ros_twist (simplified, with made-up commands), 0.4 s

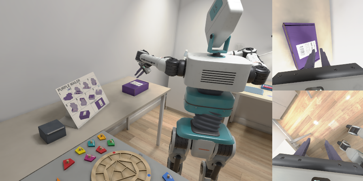R 444 21 179, 20 4 -98, -96 -21 -21, 66. L 623 566 157, 29 58 -76, 33 69 65, 21. Base. Camera -1034 259 734, 90 17 -40, 20 -98 4

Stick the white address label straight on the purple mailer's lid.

right_twist: {linear: {x: 0.000, y: 0.000, z: 0.000}, angular: {x: 0.00, y: 0.00, z: 0.00}}
right_gripper: {position: 0.066}
left_twist: {linear: {x: -0.081, y: -0.134, z: 0.073}, angular: {x: -0.01, y: 0.01, z: -0.01}}
left_gripper: {position: 0.060}
cmd_vel: {linear: {x: 0.000, y: 0.000}, angular: {z: 0.000}}
